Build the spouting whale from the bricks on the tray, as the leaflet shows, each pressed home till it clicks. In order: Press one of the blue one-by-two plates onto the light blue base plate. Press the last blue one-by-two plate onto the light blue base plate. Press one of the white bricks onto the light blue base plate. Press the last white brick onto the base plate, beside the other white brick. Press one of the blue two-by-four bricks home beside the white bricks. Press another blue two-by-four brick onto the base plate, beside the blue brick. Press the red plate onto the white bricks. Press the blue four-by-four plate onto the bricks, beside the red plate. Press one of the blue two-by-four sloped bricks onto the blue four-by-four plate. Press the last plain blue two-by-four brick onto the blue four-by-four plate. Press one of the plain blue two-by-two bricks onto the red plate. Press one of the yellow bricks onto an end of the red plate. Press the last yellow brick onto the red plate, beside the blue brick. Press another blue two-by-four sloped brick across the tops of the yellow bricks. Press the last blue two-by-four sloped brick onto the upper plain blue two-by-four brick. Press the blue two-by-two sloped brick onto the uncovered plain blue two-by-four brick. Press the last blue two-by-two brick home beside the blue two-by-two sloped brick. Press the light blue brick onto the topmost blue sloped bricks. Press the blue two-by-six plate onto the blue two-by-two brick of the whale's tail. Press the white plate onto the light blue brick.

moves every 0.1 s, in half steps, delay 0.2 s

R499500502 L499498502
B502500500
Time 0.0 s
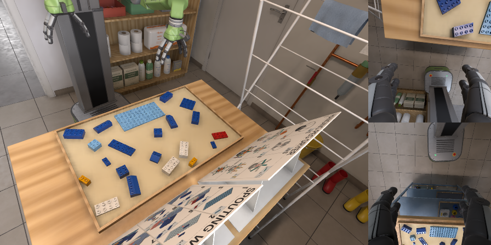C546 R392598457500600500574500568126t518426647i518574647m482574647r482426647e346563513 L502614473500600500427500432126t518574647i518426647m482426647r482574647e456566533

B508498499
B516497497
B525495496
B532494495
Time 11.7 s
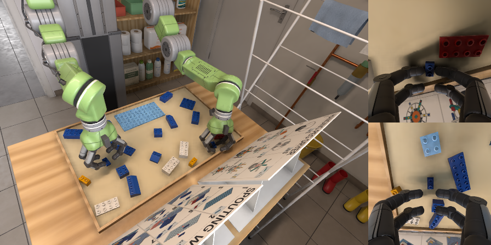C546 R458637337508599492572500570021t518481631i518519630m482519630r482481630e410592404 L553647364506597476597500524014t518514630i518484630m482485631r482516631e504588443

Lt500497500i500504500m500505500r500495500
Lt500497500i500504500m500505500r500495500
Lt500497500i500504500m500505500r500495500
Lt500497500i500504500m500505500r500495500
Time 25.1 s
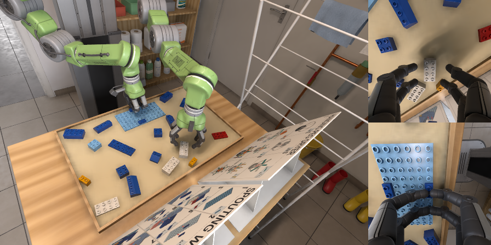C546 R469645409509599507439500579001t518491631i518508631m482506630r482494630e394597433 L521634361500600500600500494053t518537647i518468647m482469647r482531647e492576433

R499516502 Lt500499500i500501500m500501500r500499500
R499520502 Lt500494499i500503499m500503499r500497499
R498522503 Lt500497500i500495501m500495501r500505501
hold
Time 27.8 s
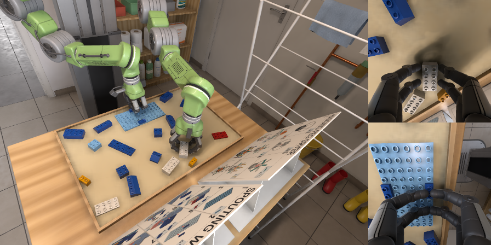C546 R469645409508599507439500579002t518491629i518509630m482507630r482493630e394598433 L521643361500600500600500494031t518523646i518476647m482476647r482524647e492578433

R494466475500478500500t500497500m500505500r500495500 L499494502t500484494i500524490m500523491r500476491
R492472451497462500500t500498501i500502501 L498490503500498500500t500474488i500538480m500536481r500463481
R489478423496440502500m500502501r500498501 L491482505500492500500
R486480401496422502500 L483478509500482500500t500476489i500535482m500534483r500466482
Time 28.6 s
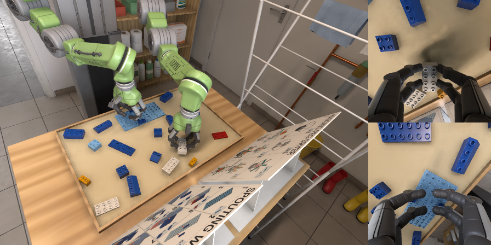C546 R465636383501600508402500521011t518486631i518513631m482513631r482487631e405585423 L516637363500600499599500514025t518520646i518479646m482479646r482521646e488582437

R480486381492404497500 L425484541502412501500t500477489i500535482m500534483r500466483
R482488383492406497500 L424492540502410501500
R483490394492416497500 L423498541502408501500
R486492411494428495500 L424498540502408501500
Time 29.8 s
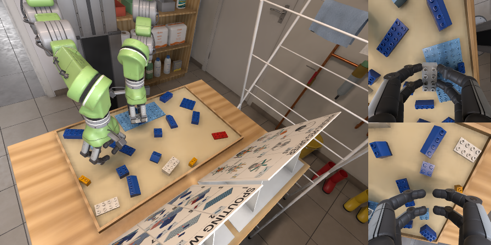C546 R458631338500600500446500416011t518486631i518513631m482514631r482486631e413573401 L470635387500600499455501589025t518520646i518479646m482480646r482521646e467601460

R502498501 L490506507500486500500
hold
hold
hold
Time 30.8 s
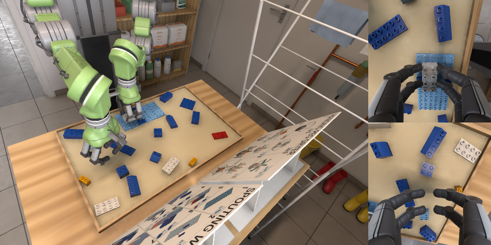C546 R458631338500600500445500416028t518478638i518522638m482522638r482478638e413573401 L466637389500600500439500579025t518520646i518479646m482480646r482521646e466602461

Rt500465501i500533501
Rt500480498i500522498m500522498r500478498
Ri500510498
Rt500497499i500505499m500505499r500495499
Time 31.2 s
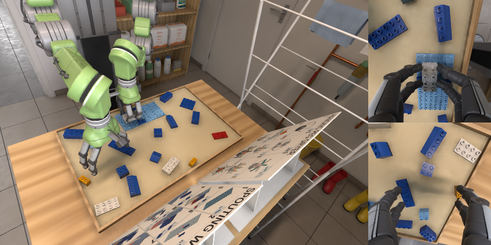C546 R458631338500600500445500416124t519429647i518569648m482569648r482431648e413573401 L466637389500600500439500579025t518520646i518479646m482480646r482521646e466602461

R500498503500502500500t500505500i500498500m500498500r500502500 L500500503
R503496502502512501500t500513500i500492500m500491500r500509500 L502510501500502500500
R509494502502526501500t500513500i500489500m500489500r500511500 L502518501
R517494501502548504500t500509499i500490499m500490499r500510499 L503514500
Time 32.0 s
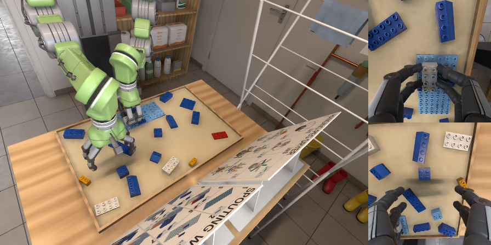C546 R464630338498600505411500455097t519443647i518556647m482556647r482444647e418573396 L467640389500600500440500580025t518520646i518479646m482480646r482521646e467604461

R536500500510608500500t500507500i500496500m500496500r500504500 L500506503
R534502498510608497500t500508500i500496500m500496500r500504500 L500506503t500476489i500536481r500465482
R534502498510606497500t500499500i500495500m500495500r500505500 L500508503t500475488m500535482
R531506499509596495500t500509500i500478498m500478498r500522498
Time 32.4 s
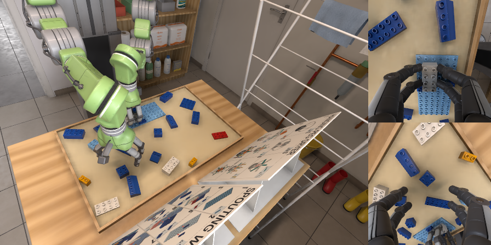C546 R472630337504599512405500532080t519451647i518547647m482548647r482453647e422575391 L467641389500600500440500580025t518520645i518479646m482480646r482521646e467605461

R527506501505582494500t500501500i500499500m500499500r500501500 L500508503
R517508501504558495500t500507500i500497500m500496500r500504500 Li500537480m500536482r500464481
R512506501502536497500t500499500i500511501m500510501r500490501
R506502499501518498500i500507500m500506500 Li500538480m500536481
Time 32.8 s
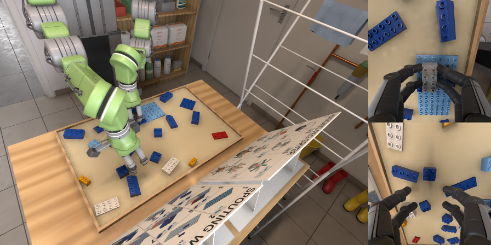C546 R478632337515598511440500580067t519455647i518538647m482539647r482461647e422581391 L467641389500600500440500580025t518520645i518479646m482480645r482520646e467605461

R502500501t500499500r500494500
hold
hold
R494496501500510500500 L500504503t500480491i500530486m500528487r500471487
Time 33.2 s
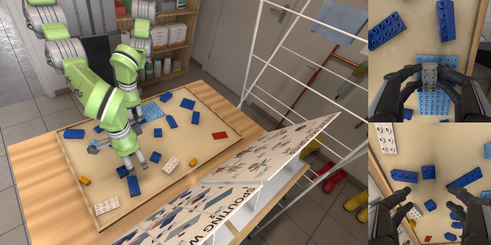C546 R478632337517598511447500585073t519455647i518545647m482544647r482455647e422582391 L467641389500600500440500580025t518520645i518479646m482480645r482520646e467605461

R487492500500524500500 L500500503t500493498i500511497m500510497r500489497
R474490500500546500500 L500498503t500501500i500500501m500500501r500500501
R463490502500566500500 L500494503t500501500i500499500m500499500r500501500
R452492503500586500500 L499478504t500501500i500498500m500498500r500501500
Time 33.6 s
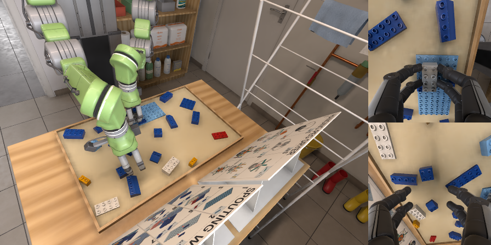C546 R476631337519598507464500593074t519455647i518545647m482545647r482455647e419585393 L467640389500600500440500580027t518522646i518478647m482479646r482522646e467604461

R448492505500596500500 L502462501t500501499i500498499m500498499r500501499
R451496505502590501500 L519468485t500505500i500494500m500495500r500505500e509466482
R460498502502578501500 L536486472t500512500i500488500m500489500r500511500
R474502500500556503500 L535500471t500511501m500489500r500511500
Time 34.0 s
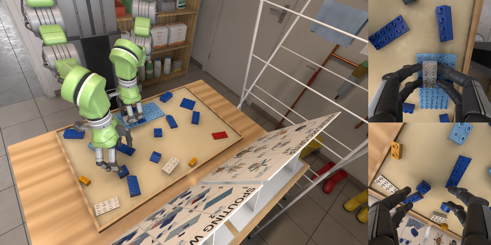C546 R465630337520598494528500596074t519455647i518545647m482545647r482455647e412592401 L468635387500600500440500580033t518524645i518475646m482476646r482524646e467600460

R484508501500534503500 L522512481m500492500r500508500
R493504502500514500500e499506502 L510524493e503506500
R498498503500504500500 L503536502
R499496504 L500536507t500502500i500499500
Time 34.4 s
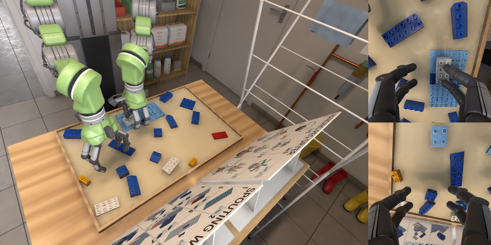C546 R461631336517598489555500584074t519455647i518545647m482545647r482455647e410594404 L474638382500600500440500580053t518534646i518465646m482465646r482535646e469599456

L498540509r500501501
L500538507t500502501r500502502
L500538507t501503502r500502503
Lt501503502r500503504
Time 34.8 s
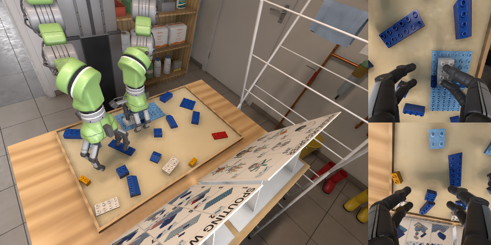C546 R461630337517598489555500583074t519455647i518545647m482545647r482455647e410594404 L474639382499600500440499580054t518534645i518464646m482465646r482535644e470599455

L498534509t501504502
L498518509496500495500t501503503m500499501r500502505
L498498509t501503503
L498486506t501504502r500503504
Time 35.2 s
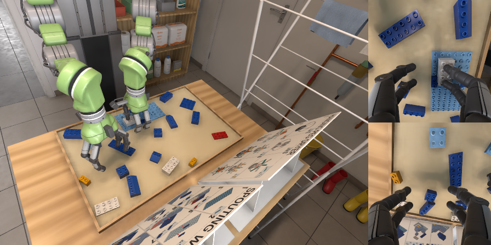C546 R461630337517598489555500584074t519455647i518545647m482545647r482455647e410594404 L474639382498600502440497580054t518534646i518464646m482464646r482535645e470599454

L497478508
L497480508t500503500
Lt499499499r500499498
Lr500498498
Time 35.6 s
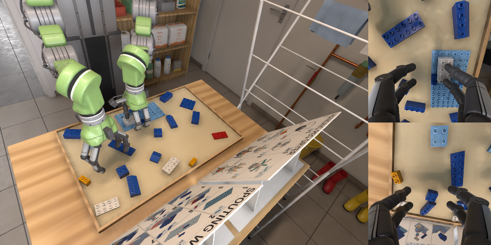C546 R461631336516598489555500584074t519455647i518545647m482545647r482455647e410594404 L473636382500600500440500580058t519538648i518464646m482464647r482538649e469598456

Lt500498499
Lt500499499
Lr500500499
L500500503
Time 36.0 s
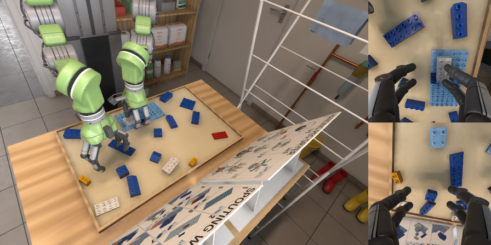C546 R461631336517598489555500584074t519455647i518545647m482545647r482455647e410594404 L473635383500600500440500580056t518536647i518464646m482464647r482536647e469598456

R500498503 L502500504
hold
hold
R500500503
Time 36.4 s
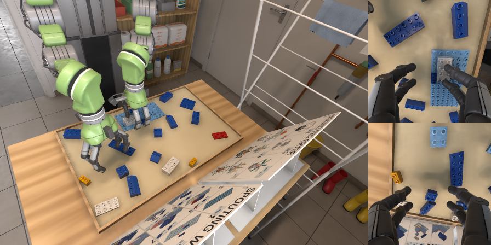C546 R461631336517598489555500584074t519455647i518545647m482545647r482455647e410594404 L474636383500600500440500580056t518536646i518464646m482464647r482536646e469598456

hold
R506498502t500494500i500506500m500506500r500494500 L504496508500504500500t500506500i500494500m500495500r500506500
R518494503498500499500t500490500i500510500m500510500r500490500 L513492520500514500500t500509500i500491500m500491500r500509500
R539492505498500496500 L525490542500528500500
R566494506496500495500 L542490567500546500500i500495500
R591498507495500494500 L557494590500562500500
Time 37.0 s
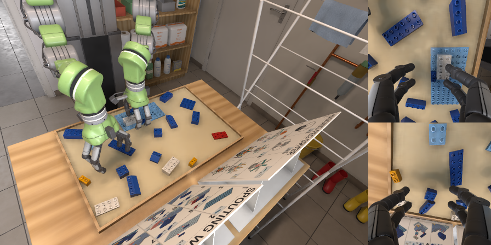C546 R464630336517598489555500584088t519448647i518552647m482551647r482448647e412594403 L475635385500600500446500584068t518543647i518458647m482458647r482542647e470598460

R609502509493500492500 L567496607500574500500
R619504509495500491500 L572500613501578498500
R622506508493500490500 L573504615501580498500
R614510507493500490500 L568506608503578500500
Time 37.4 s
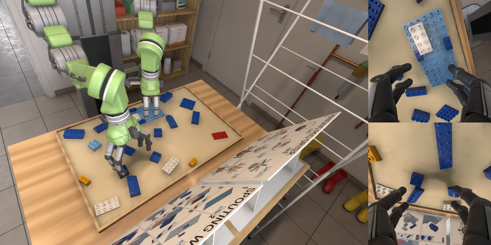C546 R485631337521597486555500584093t519445647i518555647m482554647r482445647e423591400 L488633405500600499491501600074t518545646i518455647m482455647r482545646e471597479

R599514506495500491500 L560510599503570500500
R575514505496500492500 L547512577501554498500
R549514502496500495500 L531514552502536497500
R524510501 L516510528502520497500
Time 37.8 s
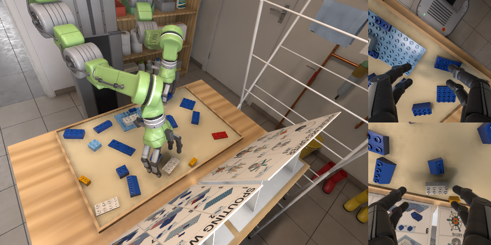C546 R508633338527595483555500584093t519445647i518555647m482554647r482445647e434586398 L502635427499600499543501590074t518545646i518455647m482455647r482545646e468595494

R507504500498500496500 L506504512501508498500
hold
hold
R499498502
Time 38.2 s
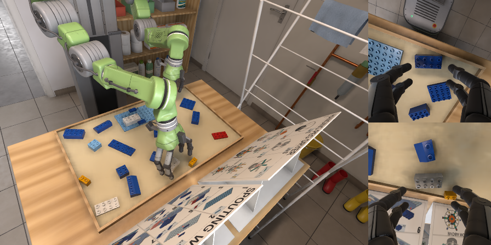C546 R513635338529594481555500584093t519445647i518555647m482554647r482445647e435586398 L505637432500600500555501584074t518545646i518455647m482455647r482545646e467595496

L499500502
hold
L497500500
hold
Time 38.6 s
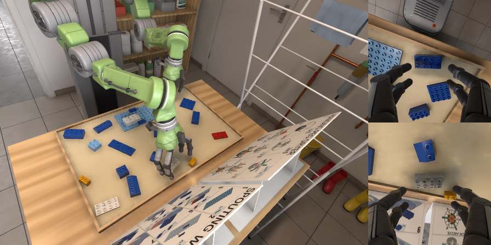C546 R513635338529594481555500584093t519445647i518555647m482554647r482445647e435586398 L505637432500600500555500584074t518545646i518455647m482455647r482545646e467595496

hold
hold
R497504500504500508500t500506500i500495500m500495500r500505500e517496485
R498510499509500515500i500490500r500510500
R501514498512498517500i500495500r500504500
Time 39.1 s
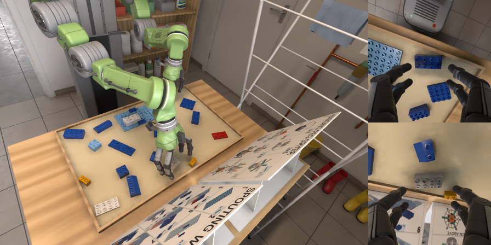C546 R513635338528594482555500584093t519445647i518555647m482554647r482445647e436586397 L505637432500600500555500584074t518545646i518455647m482455647r482545646e467596496

R501514498511498516500i500495500m500495500r500504500
R498518499i500497500m500495500r500503500
R497518500t500501500
R496512502500500500500t500503500
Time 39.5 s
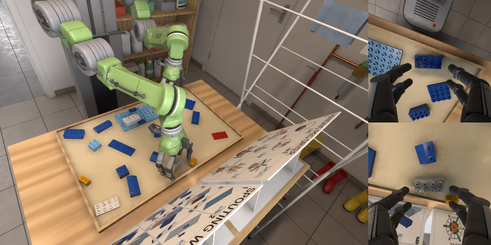C546 R513639338517598489554500584080t519451647i518547647m482548647r482452647e442579393 L505637432500600500555500584074t518545646i518455647m482455647r482545646e467596496

Rt500502500i500496500m500496500r500504500
Rt500510500i500484499m500484499r500515499
Rt500499500i500499500m500499500r500501500
Rt500500499i500505500m500504500r500496500
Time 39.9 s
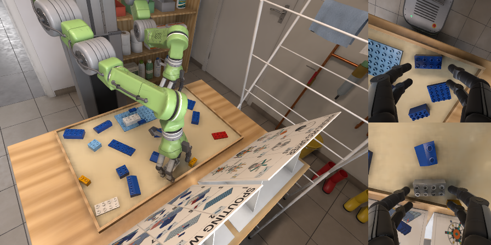C546 R513641338517598489554500584073t519454647i518543647m482544647r482456647e442579393 L505637432500600500555500584074t518545646i518455647m482455647r482545646e467596496

Rt500497500i500508500
R496498502
hold
R496498502
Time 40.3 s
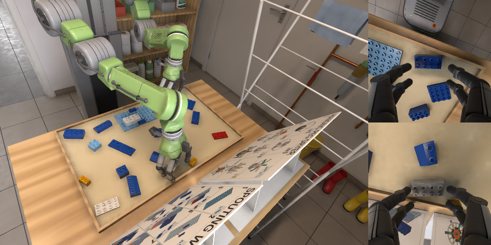C546 R513641338517598489554500584073t519455647i518544647m482544647r482456647e442580393 L505637432500600500555500584074t518545646i518455647m482455647r482545646e467596496

hold
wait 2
R497498498t500505500i500494500m500494500r500505500
R496500495t500511500i500489500m500489500r500511500
R498500496t500512500i500488500m500488500r500512500
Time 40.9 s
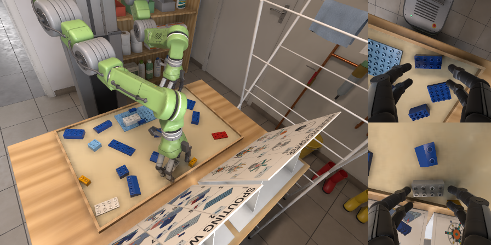C546 R513641338517598489554500584073t519455647i518544646m482544647r482456647e442580393 L505637432500600500555500584074t518545646i518455647m482455647r482545646e467596496

Rt500512500i500488500m500488500r500512500
Rt500505499i500492499m500493499r500507499
Rt500517496i500473494m500478494r500522494
R499496502t500529490i500457484m500465485r500535485
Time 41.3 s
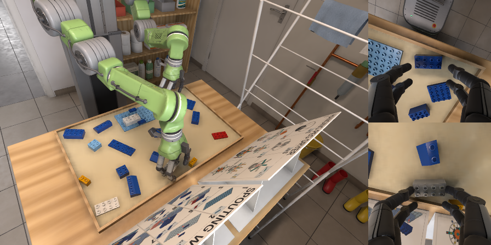C546 R513641337517598489554500584059t519463648i518538647m482531647r482469647e442579392 L505637432500600500555500584074t518545646i518455647m482455647r482545646e467596496

R498488503500498500500t500534488i500452480m500465483r500535483
R491474508500490500500t500538486i500448477m500475487r500525487
R482464517500480500500m500485493r500516493
R470462532500460500500t500537487i500448478
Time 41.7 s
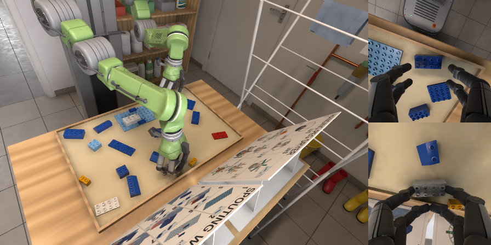C546 R513640337517598490553500585056t519465646i518537647m482505637r482495637e441580393 L505637432500600500555500584074t518545646i518455647m482455647r482545646e467596496

R458468548500440500500
R445478559500422500500
R438486568502410501500
R437492572502406501500
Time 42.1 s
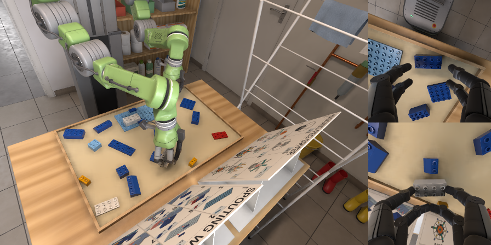C546 R506633345520598495521500598056t519465646i518537647m482506639r482495639e433586398 L505637432500600500555500584074t518545646i518455647m482455647r482545646e467596496

R438494574502404501500
R437496572500404503500
R437496572500404503500
R438498574502404501500
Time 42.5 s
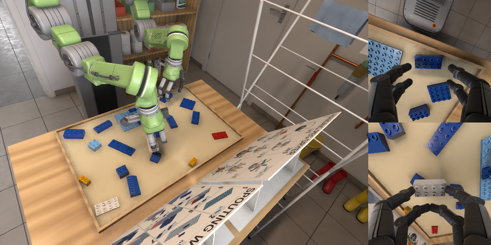C546 R493631361518598509454501589056t519465646i518537647m482506639r482495639e424590405 L505637432500600500555500584074t518545646i518455647m482455647r482545646e467596495

R438498574502406501500
R437500575502404501500
R439500576502404501500
R439504576502404501500
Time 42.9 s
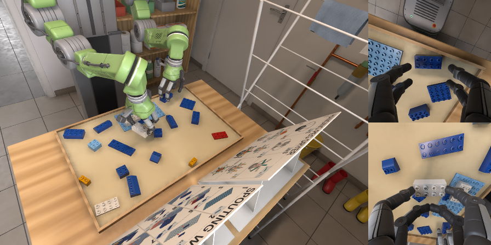C546 R479630376508598518407501538056t519465646i518537647m482506639r482495639e415587414 L505637432500600500555500584074t518545646i518455647m482455647r482545646e467596495

R438506574500406503500
R444506566500414503500e460486542
R453506557502428501500e466500534
R465508542502448501500e475504523
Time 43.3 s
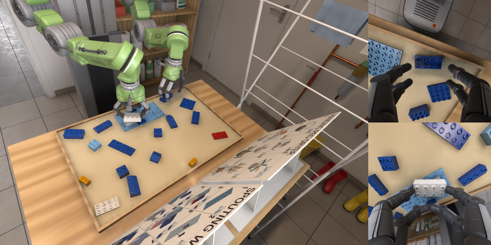C546 R466631392495598518405500470056t519465646i518537647m482506639r482495639e405582424 L505637432500600500555500584074t518545646i518455647m482455647r482545646e467596495

R479508524500468503500e485504513
R490504513502484501500e495504506
hold
hold
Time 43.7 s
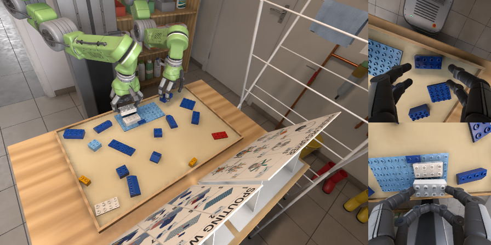C546 R460633400488598516420500440056t519465646i518537647m482506639r482495639e401584428 L505637432500600500555500584074t518545646i518455647m482455647r482545646e467596495

R497500500
hold
hold
hold
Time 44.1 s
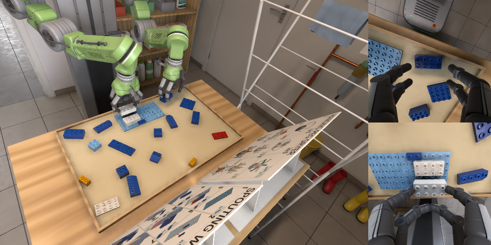C546 R460633400488598516421501439056t519465646i518537647m482506639r482495639e401584428 L505637432500600500555500584074t518545646i518455647m482455647r482545646e467596495

R499500502
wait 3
R499512502
R500524500
R501524498500498500500
R502516497
